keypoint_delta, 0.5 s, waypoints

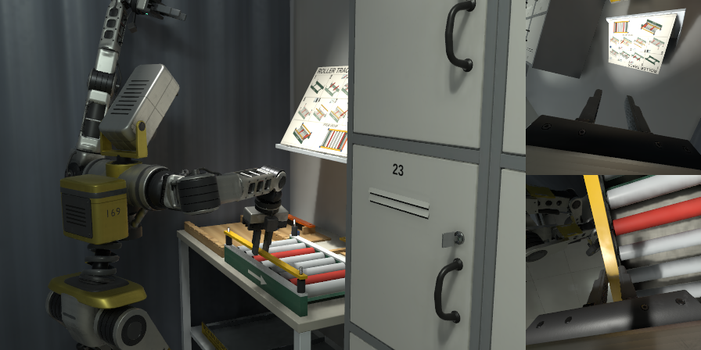R -10 450 1507, -15 97 20, 90 5 44, 20. L -261 -207 1879, 93 28 -24, 21 13 97, 41. Camera 551, 0 16 99, 100 1 0

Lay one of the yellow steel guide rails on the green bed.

R500505501519500508484499491 L500500500
